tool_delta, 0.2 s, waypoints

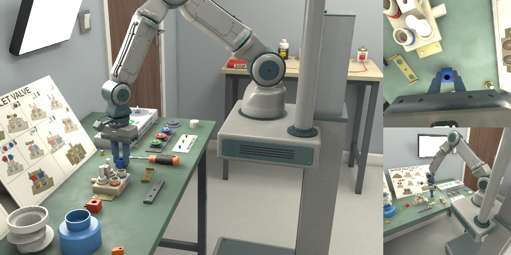R -226 576 1194, 0 100 0, -89 0 45, 27. Base. Camera 603, 0 36 93, 100 0 0

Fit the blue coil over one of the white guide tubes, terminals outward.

R511496466500500495473 B500500500
